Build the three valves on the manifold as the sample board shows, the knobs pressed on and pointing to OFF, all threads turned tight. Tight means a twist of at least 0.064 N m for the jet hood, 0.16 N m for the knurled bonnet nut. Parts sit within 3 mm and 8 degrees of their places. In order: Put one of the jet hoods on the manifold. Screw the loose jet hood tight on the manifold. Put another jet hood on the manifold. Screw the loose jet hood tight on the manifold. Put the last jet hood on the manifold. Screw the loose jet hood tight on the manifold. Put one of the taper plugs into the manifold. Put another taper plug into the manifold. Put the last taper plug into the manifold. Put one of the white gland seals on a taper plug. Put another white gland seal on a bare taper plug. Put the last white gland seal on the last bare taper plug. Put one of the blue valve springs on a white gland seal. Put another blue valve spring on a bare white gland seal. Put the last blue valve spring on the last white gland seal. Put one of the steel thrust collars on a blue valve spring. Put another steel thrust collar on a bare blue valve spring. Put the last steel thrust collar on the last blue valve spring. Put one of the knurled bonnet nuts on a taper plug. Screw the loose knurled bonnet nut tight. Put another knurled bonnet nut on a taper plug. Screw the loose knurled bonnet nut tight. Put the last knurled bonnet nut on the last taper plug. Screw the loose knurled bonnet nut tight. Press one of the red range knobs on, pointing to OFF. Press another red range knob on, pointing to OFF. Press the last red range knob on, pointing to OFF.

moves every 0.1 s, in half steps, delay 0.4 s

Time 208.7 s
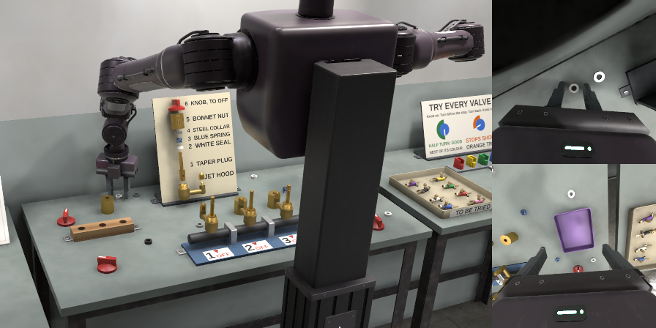C523 R591682712500600500594500534110e647588671 L423721690501599512600500491036e437612620

hold
L502498496
hold
hold
hold
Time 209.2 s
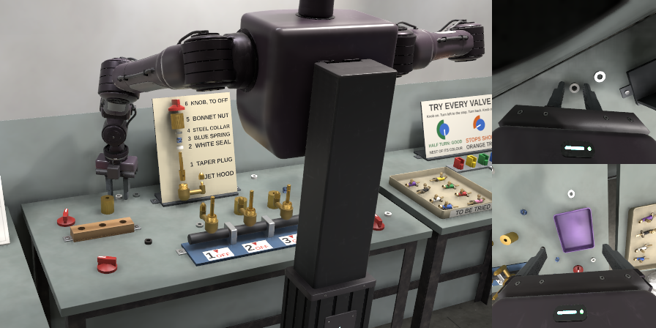C523 R591682712500600500594500534110e647588671 L423721690501599512600500491036e438612620

hold
hold
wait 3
L502498496
hold
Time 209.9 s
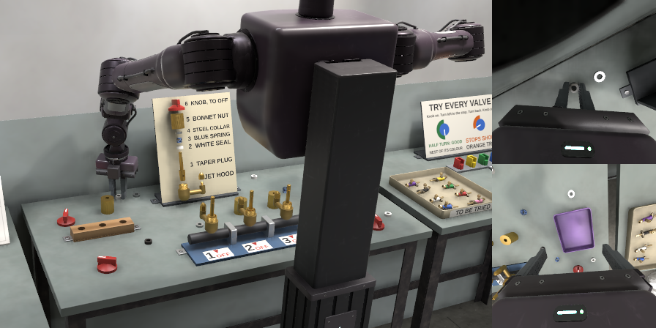C523 R591682712500600500594500534110e647588671 L423721690501599512600500491019e438612620

hold
L502480490500516500500
L502462482500530500500
L505448465500536500500
L513444447500536500500e449450455
L519442433500536500500
L526446426499536499500
L536452425499536499500
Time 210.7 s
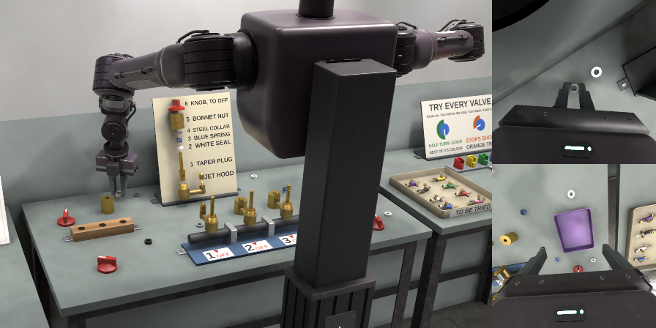C523 R591682712500600500594500534110e647588671 L424716688503599512597500476019e431606615

L545454425499536499500
L554458429499536499500
L561462434499536499500e486474461
L567464440500536500500e490476469
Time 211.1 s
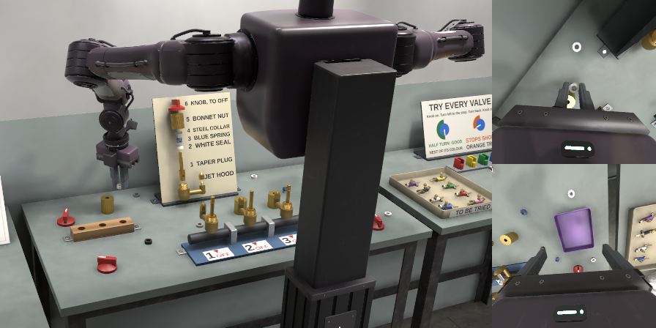C523 R591682712500600500594500534110e647588671 L427705676505599511589501453019e422598604

L571466444500536500500e494482479
L575470448499536499500
L578472451499536499500
L581474454500536500500
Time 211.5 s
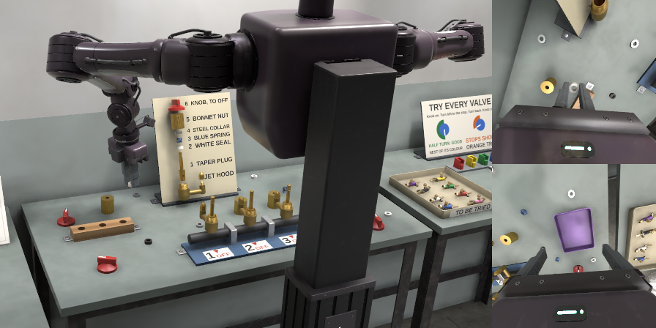C523 R591682712500600500594500534110e647588671 L439696661508599509572500431019e417591591

L582476456500536500500
L583478457500536500500
L582480459500536500500
L583482454499536499500e510496540
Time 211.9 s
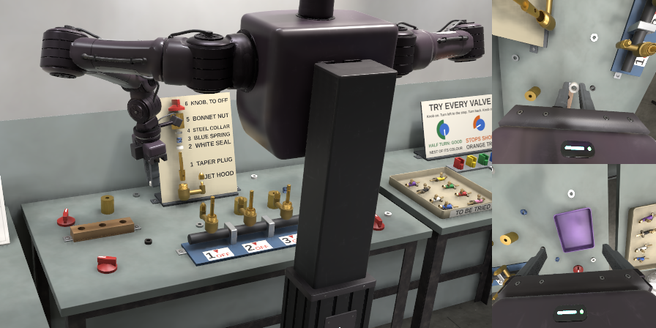C523 R591682712500600500594500534110e647588671 L458689648511599506548500412019e416588587

L579484453499536499500e513492546
L571488453500536500500
L562494455500534500500
L545502463500534500500
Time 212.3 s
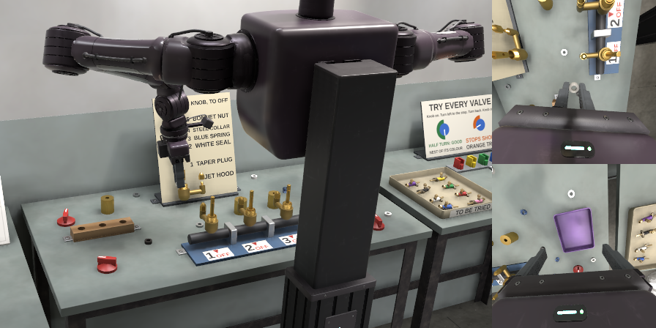C523 R591682712500600500594500534110e647588671 L474684640511599503525500403019e417588590

L528508474499534499500
L512506486499522499500
hold
hold
